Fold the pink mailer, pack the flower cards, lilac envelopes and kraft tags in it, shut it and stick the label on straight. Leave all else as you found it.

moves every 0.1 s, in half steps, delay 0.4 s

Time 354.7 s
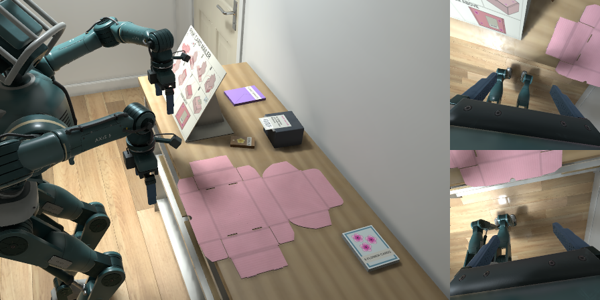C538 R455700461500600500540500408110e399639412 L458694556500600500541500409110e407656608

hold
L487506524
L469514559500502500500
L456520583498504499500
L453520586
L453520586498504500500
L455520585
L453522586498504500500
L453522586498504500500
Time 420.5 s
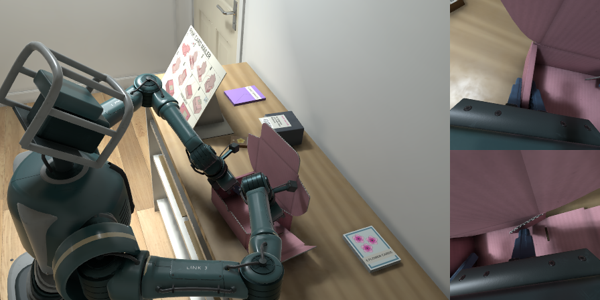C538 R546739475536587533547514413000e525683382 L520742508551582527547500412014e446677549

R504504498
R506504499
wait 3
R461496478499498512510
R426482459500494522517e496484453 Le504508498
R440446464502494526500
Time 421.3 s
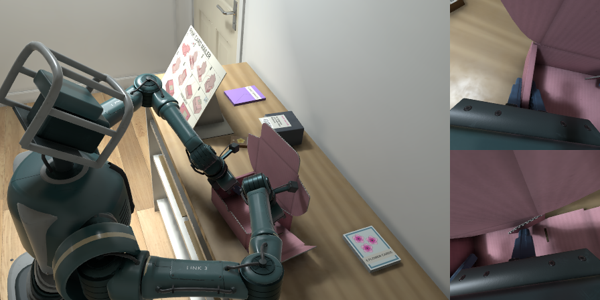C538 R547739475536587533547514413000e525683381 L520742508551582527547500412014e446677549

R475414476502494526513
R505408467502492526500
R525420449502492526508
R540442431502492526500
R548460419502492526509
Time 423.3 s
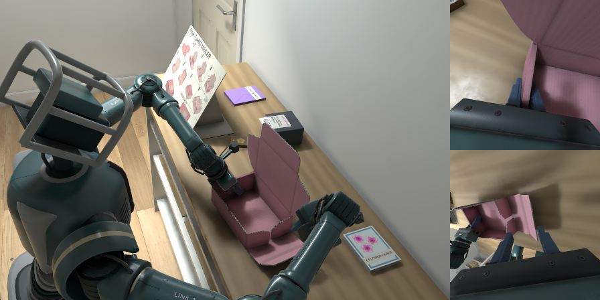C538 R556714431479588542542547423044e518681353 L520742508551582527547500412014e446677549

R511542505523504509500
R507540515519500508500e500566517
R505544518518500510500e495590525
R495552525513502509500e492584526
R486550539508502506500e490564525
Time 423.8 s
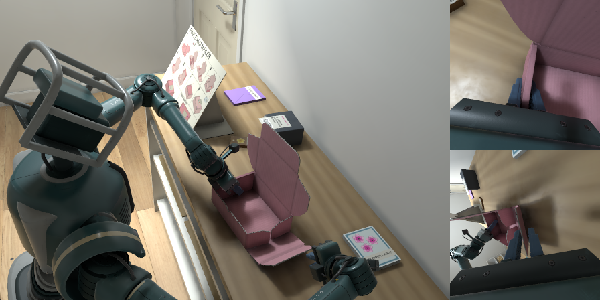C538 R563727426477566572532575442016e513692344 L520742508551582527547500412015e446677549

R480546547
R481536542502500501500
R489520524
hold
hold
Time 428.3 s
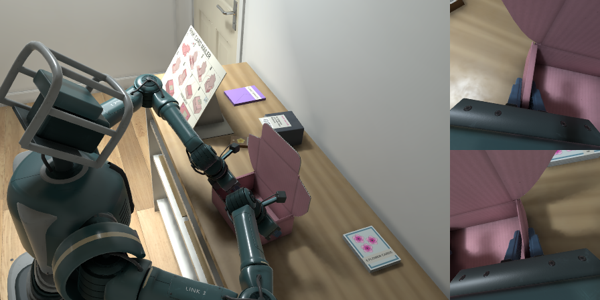C538 R545739462552580529549500413015e522697371 L521742507551582527547500412014e447678548

R509508494500502500496
R509508494500502500504
R508508496499502502504
hold
R508508496497500501504
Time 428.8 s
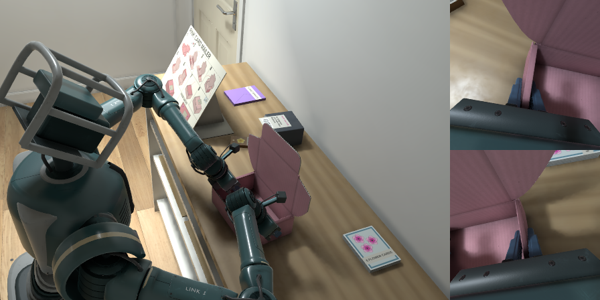C538 R545739462552580529548500412012e522697371 L521742507551582527547500412014e447678548

R506520495
R503534495498502499504
R502548494499502502500
R500556493
R499552494
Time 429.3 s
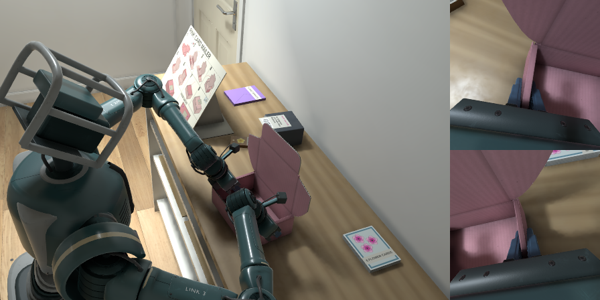C538 R546740461552580529548500412010e522697370 L521742507551582527547500412014e447678548

hold
R501542496
hold
hold
hold
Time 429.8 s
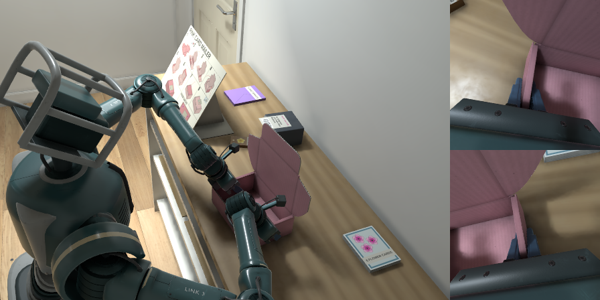C538 R545742461551581528548500412010e522698371 L520742507551581527547500412014e447678548

R501546496501500498510
R501550496499500497505
hold
R503548495
hold
R505540496502500494494 L501512503501500498494
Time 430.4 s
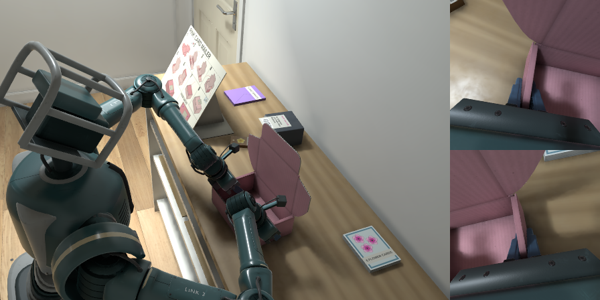C538 R545743461551581528548500412014e522699371 L520742507551582527547500412014e447678548

R507518497 L499504504
R508496498 L499496504501498498500
R509490501 L499494504
L501494506
R498498503505508493500 L502498511501506498500
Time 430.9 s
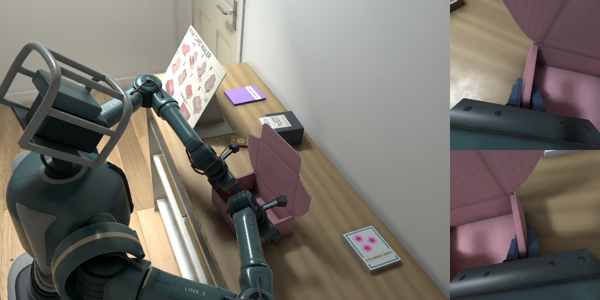C538 R545743461549583526548499412010e522698371 L520742508551582528547500412011e446678548

R488500506502516497500 L505500521501514498500
R484500509502518497500 L506500526500518500500
R482500509501518498500 L506500526500518500500
R482502509499518497500 L507502525500518500500
R483502508499516497510 L507502525500516500510
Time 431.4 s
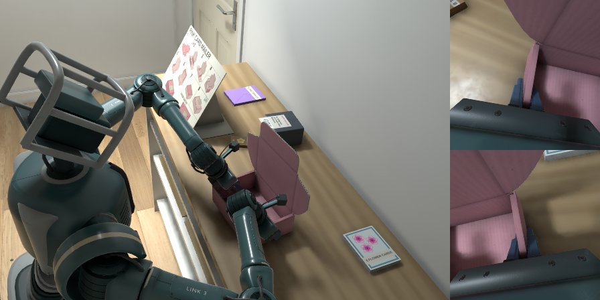C538 R545742462552582526545500411010e523698373 L521741509552581527545501411010e444677550

R489502505501510498500 L503502517499510502500
hold
hold
R500500500500500500508 L501498498500500500508
R500492500 L504490501
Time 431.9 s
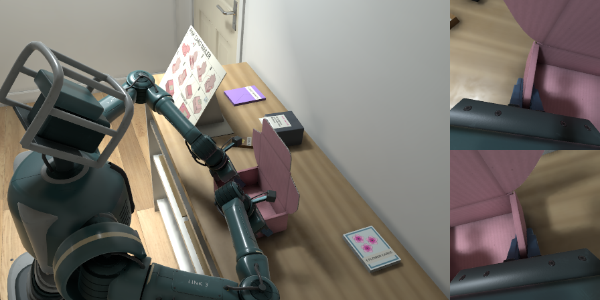C538 R540742464556581518531499405015e523700380 L523741515556581519532501405016e438677554

R498476499499500502507 L503478502500500500506
R480448491495500514500 L487456498496500509500
R459424482492500526508 L466438493492500522505
R453418466493504532500 L455426488492500529500e487446498
R459428450493512532508e505444479 L454430483491502530500e493450493
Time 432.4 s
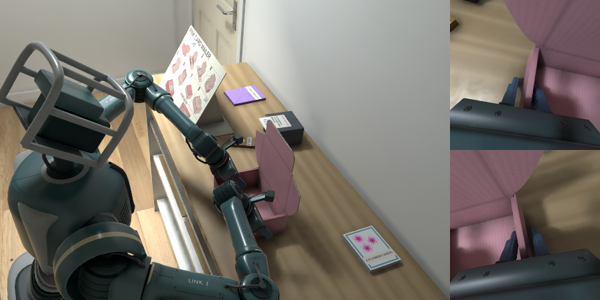C538 R539740464556581517530499405032e523698381 L523739516555581518531500405032e438676554

R476454425499528523500e501436450 L457442463491506530500
R491476404503542514509e494456423 L461452447491510530500
R500490391504548512500e485468409 L464462432493512532500e518482488
R504494389504550512509e477476406 L470470431492510529500e537472467
R504496391505550511500 L482486456496506519500e527482475
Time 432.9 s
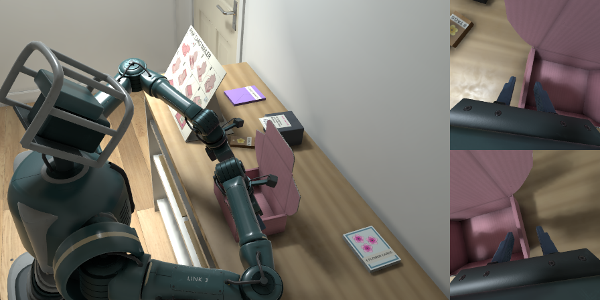C538 R530722455537592510524501403051e524685375 L514722513537592512530500405039e436664553

R504494391503550509508 L495494482
R503496390503548509500
R503496393503548509509
R504494391503548509500
R504494391503548509509
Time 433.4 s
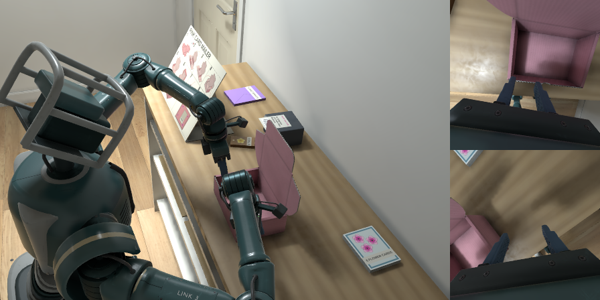C538 R531719426529596499479506402073e517681350 L507714498517598504522501402039e442660547

R503494393505548511500
R503494393505548511508
R503494393503548509500
R503494393503548509509
R503494393503548509500
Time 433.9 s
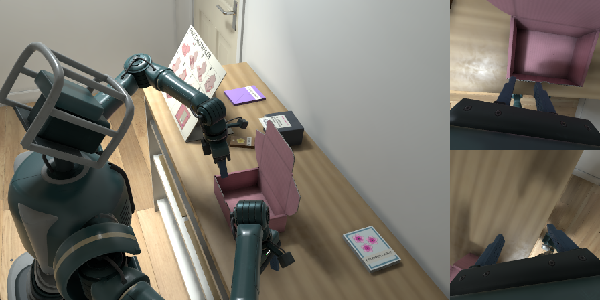C538 R532718397519598492438506422094e502682328 L507714498517599504522500402039e442660547

R503494400504544508500
R503496436502528504500
hold
hold
hold
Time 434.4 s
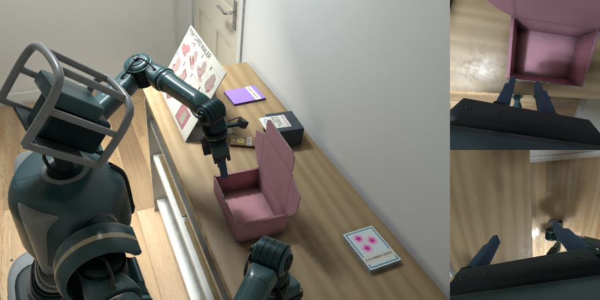C538 R532716368506599491409501458110e483682314 L507714498517598504522500402039e442660547

hold
hold
hold
R499500502
hold
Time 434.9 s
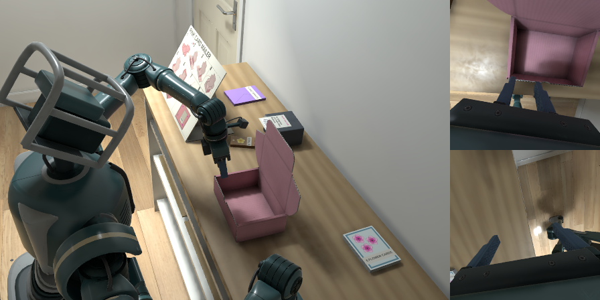C538 R533716362504600491406501465110e482682314 L507714498517598504522500402039e442660547

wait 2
B502500504
B506500516
R500500500 B513501534
B519501550
B524501560
B526501565
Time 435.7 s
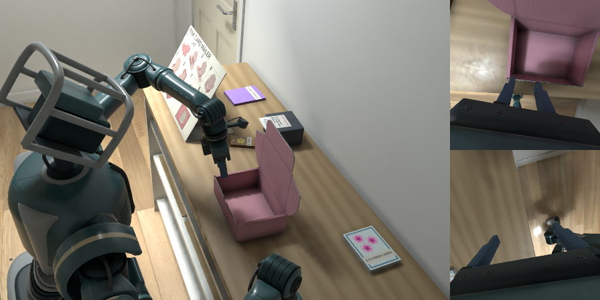C538 R534715364504600492407501464110e485682315 L506714499517598504523500403039e441660548

B526501565
B523501560
B519501550
B513501535
B507501517
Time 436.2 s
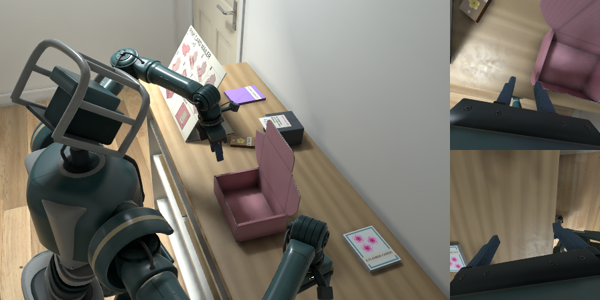C538 R555716396506600492416501446110e519682341 L500714523516598508542500409039e425660558

hold
hold
hold
hold
hold
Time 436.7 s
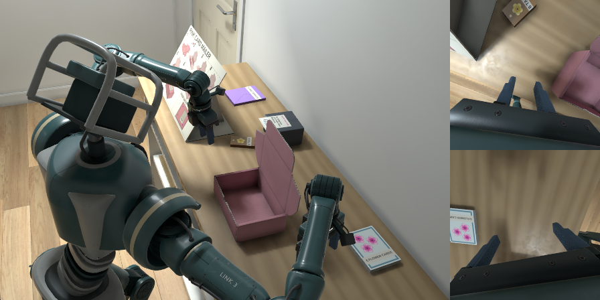C538 R564715420507600493424500435110e533682356 L493715538514599509554500416039e416660562

E488501
E462502
E428503
E397503
E378504
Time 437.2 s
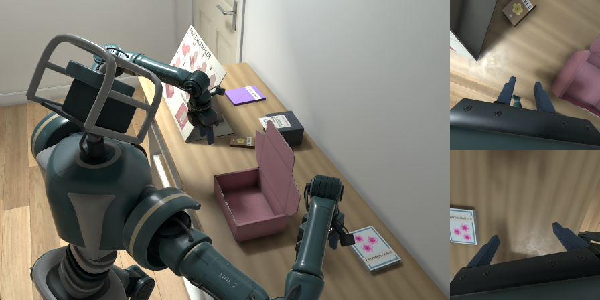C538 R564715419507600493424501435110e533682356 L494714538514598510554500416039e416660562

E374504
E387504
E416503
hold
hold
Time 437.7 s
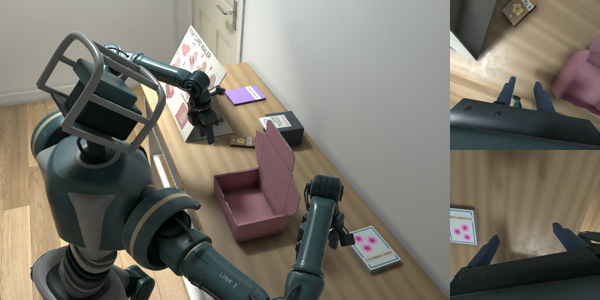C538 R564715419507600493424501435110e533682356 L494714538514598510554500416039e416660562

hold
hold
hold
hold
hold
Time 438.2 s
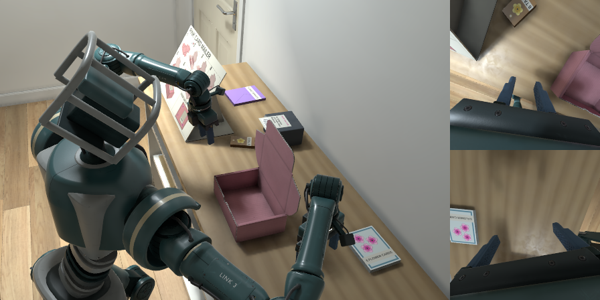C538 R564715419507600493424501435110e533682356 L494714538514598510554500416039e416660562

R536506519500506500500
R572512538500512500500
R588516548500514502500
R586514548500514500500
R587514546500516500500
R587514546500516500500
R584520550500514498500
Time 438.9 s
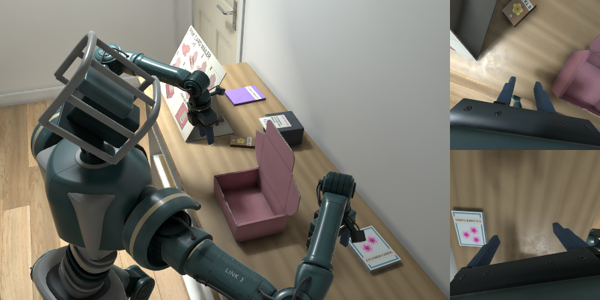C538 R576718426505600493420500441110e541683365 L494715538514598510554500416039e416660562

R579524555500514498500
R570532562500516498500
R562540567502516498500e524498590
R553546570502514500500e516500593
R546544567500512498500e508508592
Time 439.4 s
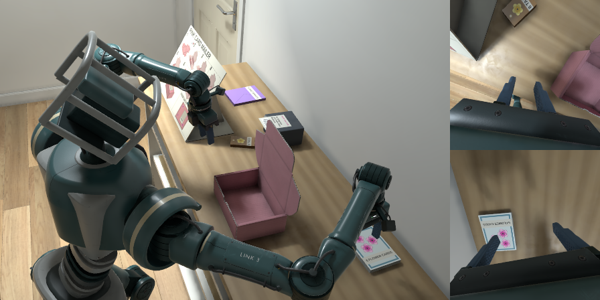C538 R599722439504600492412499452110e551685386 L494714538514598510554500416039e416660562

R527530542500508498500
R510510515
hold
hold
R505524491500498498500
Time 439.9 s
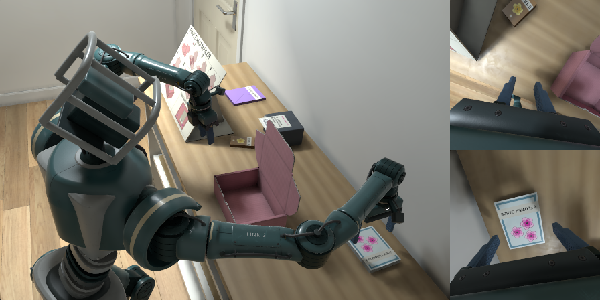C538 R611733455502600492407499463110e555686409 L494714538514598510554500416039e416659562

R508546483
R506546485500498500500
R503534494
R500530498
R500528500
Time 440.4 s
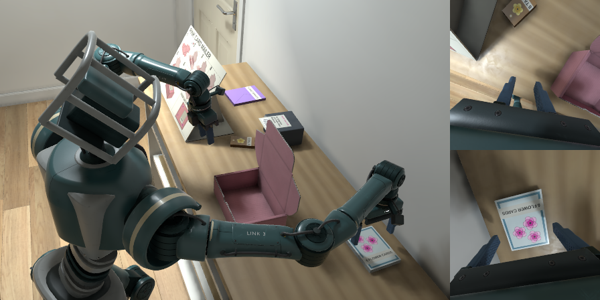C538 R612738453504600492407500462110e554688407 L493714538514598510554500416039e416660562

R500516500
hold
hold
R500500500500500500485
hold
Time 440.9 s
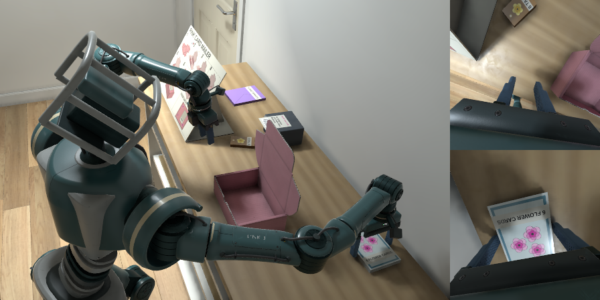C538 R613745452503600492408500462110e554691407 L494714538514598510554500416039e416660562

hold
hold
hold
R500500500500500500494
hold
hold
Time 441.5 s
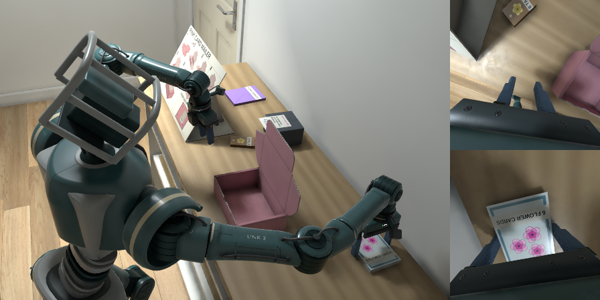C538 R613745452503600492408500462101e554691407 L494714538514598510554500416039e416660562

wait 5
R500500498
hold
hold
hold
R491466489500492498500
R483434476500484498500
R471426460500476500500
R460442450500468502500
R451454445500464500500
